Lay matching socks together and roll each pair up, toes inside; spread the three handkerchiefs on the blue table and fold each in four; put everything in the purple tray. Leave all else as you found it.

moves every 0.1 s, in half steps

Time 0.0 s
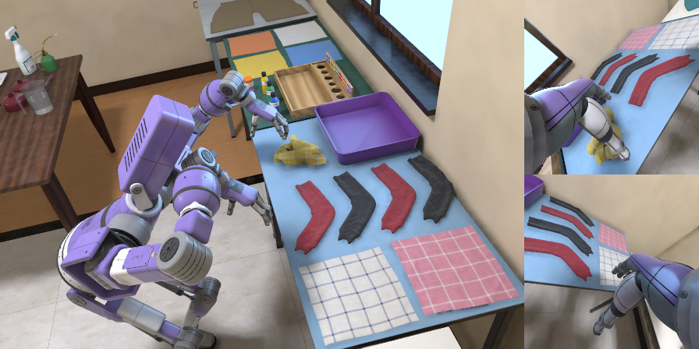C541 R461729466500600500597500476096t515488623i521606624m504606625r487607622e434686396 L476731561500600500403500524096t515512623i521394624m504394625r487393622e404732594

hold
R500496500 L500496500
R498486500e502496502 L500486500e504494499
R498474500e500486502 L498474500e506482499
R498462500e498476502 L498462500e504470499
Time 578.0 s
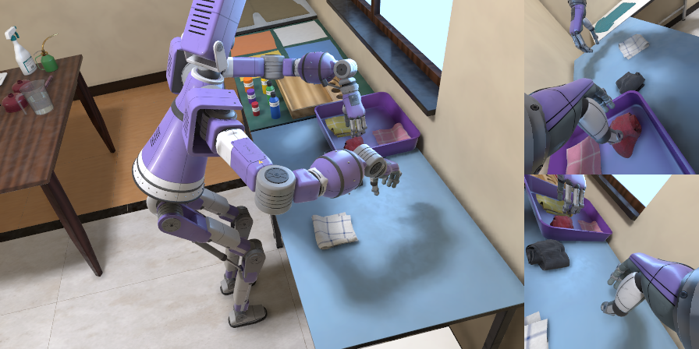C541 R562746499502600502569497573036t515521624i521573625m504573625r487573622e485683440 L551750582498600508476492597048t515484624i521422625m504422625r488421621e483705634

L488498453502498500500
L487498451502498500500
L487498450502498502500
L487498451502496502500
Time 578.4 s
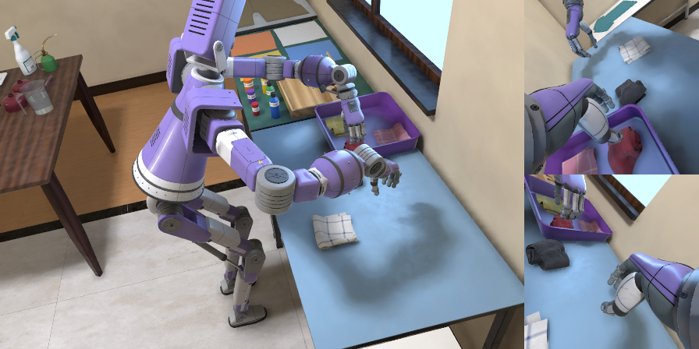C541 R562746499502600502569497573036t515521624i521573625m504573625r487573622e485683440 L548750572497600509474490596048t515484624i521422625m504422625r488421621e485704632

L487498451
L487500451
L487502451502498500500
L489504451504498501500
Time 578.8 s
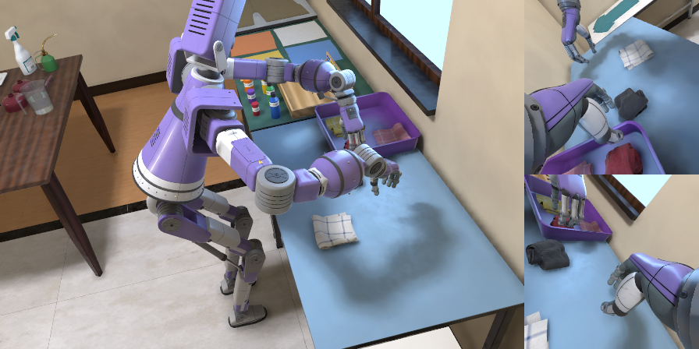C541 R562746499502600502569497573036t515521624i521573625m504573625r487573622e485683440 L546750562497599511472489595048t515484624i521422625m504422625r488421621e486705627

L489506449504498501500
L489508451504498501500
L489510451504498501500
L490512453504496501500
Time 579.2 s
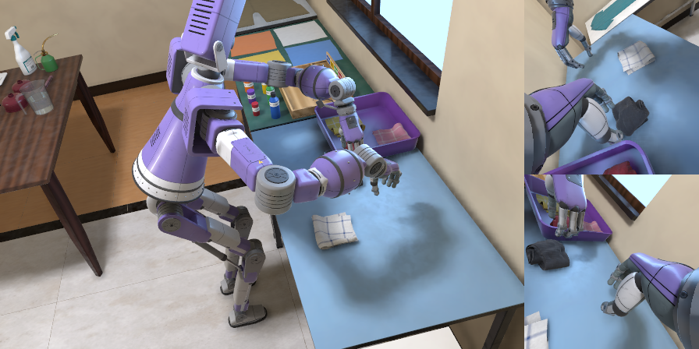C541 R562746499502600502569497573036t515521624i521573625m504573625r487573622e485683440 L544751552496599514471485595048t515484624i521422625m504422625r488421621e489705621

L490512453504496501500
L492514457
L494510467502500500500
L496508478502500500500
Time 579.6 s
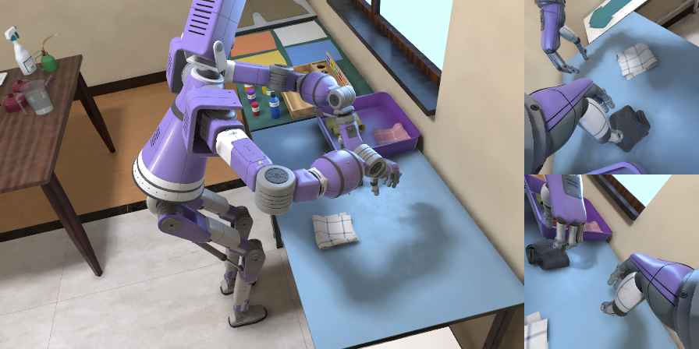C541 R562746499502600502569497573036t515521624i521573625m504573625r487573622e485683440 L542754544495599516470483594048t515484624i521422625m504422625r488421621e490706614

hold
L499502496
Le502494502
hold
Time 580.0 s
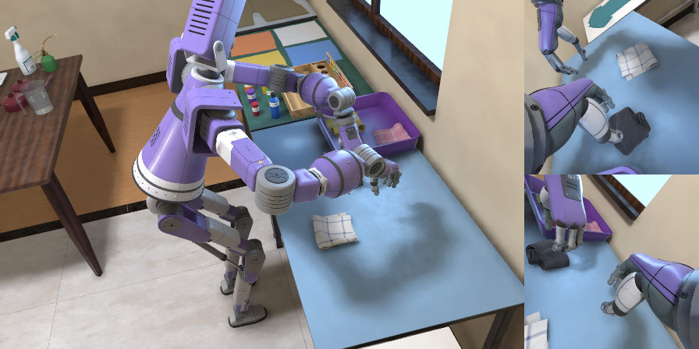C541 R562746499502600502569497573036t515521624i521573625m504573625r487573622e485683440 L542754543495598517470483594048t515484624i521422625m504422625r488421621e490705613

hold
L500502500i500501500
L500506500502500500500t500498500i500502500m500502500r500502500
L498514498504498501500t501495500m500501500
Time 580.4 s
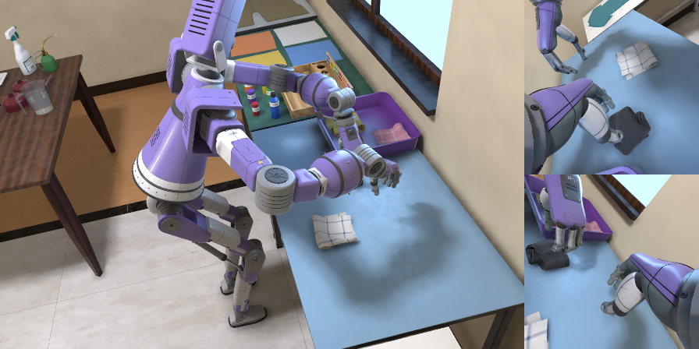C541 R562746499502600502569497573036t515521624i521573625m504573625r487573622e485683440 L542755543495598517470482594046t515484624i521423625m504423625r488422622e490705613

L497518496506498501500t500498500m500502500e503494493
L497524496506500499500t500496500i500502500r500502500e505490493
L500524498506500499500t501492499i500505500m500503500r500503500e505490493
L500524498506500499500t500499500i499500500m500501500e505494491
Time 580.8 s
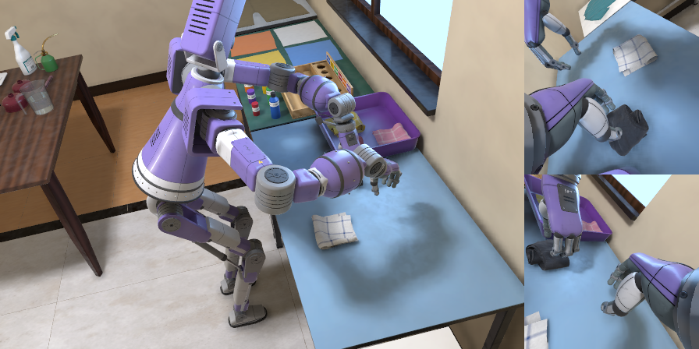C541 R562746499502600502569497573036t515521624i521573625m504573625r487573622e485683440 L541760542495597522469478593037t515477624i521426625m504425625r488425622e491704611

L498526498506500501500t500494499i500503499m500503499r500502500e504496489
L500524498506498501500t500502500i500501500m500502500
L500524498506498501500t500498500i500502500m500501500
L500524498506500501500t500495499i500503500m500501500
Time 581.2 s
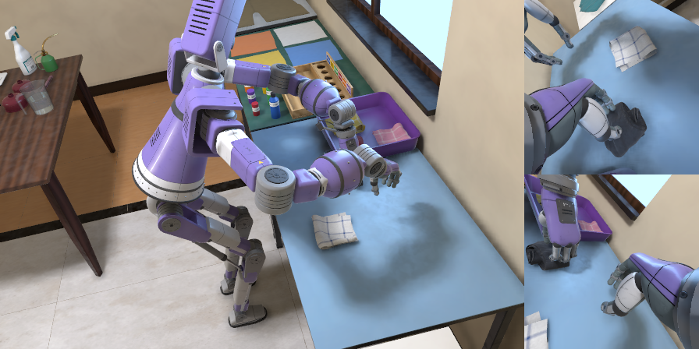C541 R562746499502600502569497573036t515521624i521573625m504573625r487573622e485683440 L541765542494596526469474591034t515477624i521427625m504427625r488426622e491704609

L500526498t500502500i500500501m500501500r500501500
L500524498504500499500
L500524500502500500500t500504501i500500501m500501500r500502500
L500524500498500498500i500501500r500501500
